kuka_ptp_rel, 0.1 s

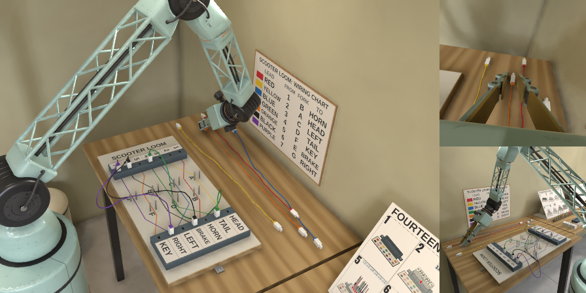R joints 32 46 110 74 50 -148, 808 -183 32, 45 59 -67, 80 -60 0, 27. Torso joints 17. Camera -566 -784 1029, 75 30 -59, 39 -92 4

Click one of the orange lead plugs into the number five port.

PTP_REL {A1 0.02, A2 0.05, A3 -0.06, A4 -0.04, A5 0.03, A6 0.04}
